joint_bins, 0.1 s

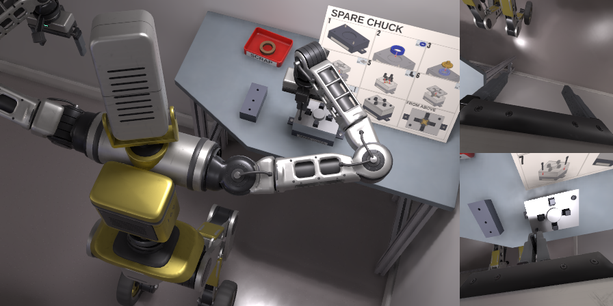R joints 115 72 -95 120 -75 102 50, 350 -301 135, 0 0 -100, -2 -100 0, 4. L joints 14 115 16 118 127 -103 33, 278 352 234, 0 0 -100, 0 100 0, 110. Torso joints 302. Base. Camera -487 -399 1408, 44 17 -88, 31 -95 -2

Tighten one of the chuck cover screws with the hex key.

127 128 128 127 128 130 172 0 128 128 128 128 128 128 128 255 128 128 128 128
